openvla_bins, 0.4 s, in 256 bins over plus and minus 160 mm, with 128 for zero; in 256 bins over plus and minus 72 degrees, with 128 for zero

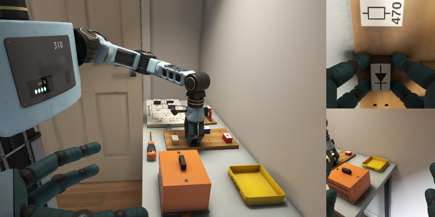R -67 96 238, 81 -4 59, 57 34 -75, 112, tips 19 -66 131, 19 66 131, -19 66 131, -19 -66 131. L 116 113 781, -1 93 37, -10 -37 92, 23, tips 19 19 131, 19 -20 131, -19 -19 131, -19 20 131. Base. Camera 435, 1 -93 -37

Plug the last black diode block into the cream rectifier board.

128 128 128 128 128 128 255 128 128 128 128 128 128 128 128 128 128 128 128 127 125 127 128 128 128 7 128 114 121 128 150 116 128 150 116 128 106 116 128 128 128
